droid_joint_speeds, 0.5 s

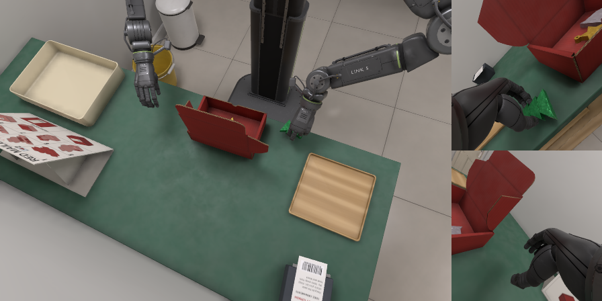R joints 0 55 -27 116 32 -29 18, 473 -219 143, 31 16 -94, 83 44 34, 52, tips 13 7 105, 18 72 105, 3 72 105, -10 72 102, -23 74 92. L joints 52 62 -110 118 -4 -52 98, 375 233 39, 0 0 -100, -100 8 0, 20, tips 13 -20 105, 20 -52 105, 6 -54 105, -9 -35 47, -18 -35 43. Torso joints 846. Base. Camera 778 244 869, -29 -22 -93, -40 91 -9

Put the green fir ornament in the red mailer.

[0.00, 0.00, 0.00, 0.00, 0.00, 0.00, 0.00, 0.35, 0.000, 0.000, 0.000, 0.000, 0.000, 0.000, 0.000, 0.000, 0.000, 0.000, 0.000, 0.000, 0.000, 0.000, 0.000, 0.35, -0.05, 0.02, 0.25, 0.45, -0.07, -0.45, 0.93, 0.000, 0.000, 0.000, 0.000, 0.000, 0.000, 0.000, 0.000, 0.000, 0.000, 0.000, 0.000, 0.000, 0.000, 0.000, -0.001, 0.000, 0.000, 0.000]
